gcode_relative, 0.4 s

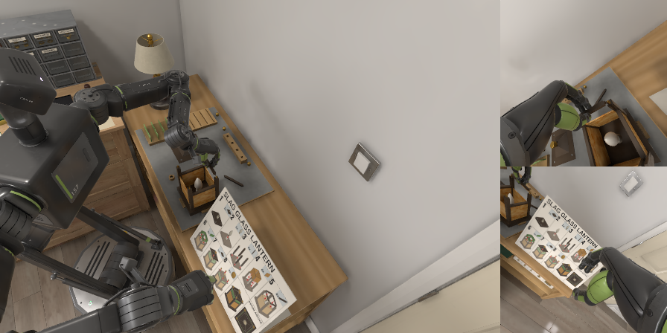R 523 -261 343, 0 1 -100, 65 76 0, 41, tips 15 19 124, 24 75 126, 6 75 125, -10 41 66, -22 39 59. L 426 246 208, 0 1 -100, -73 -68 -1, 4, tips 15 -38 124, 25 -56 125, 7 -57 126, -10 -41 57, -21 -38 54. Base. Camera 636 -458 1130, -5 62 -78, 98 18 8

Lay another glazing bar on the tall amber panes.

T1 G91 G1 X0.0 Y0.0 Z0.0 A0.0 B0.0 C0.0 S41.4
T2 G91 G1 X1.1 Y2.3 Z-10.3 A0.3 B0.1 C0.1 S0.0
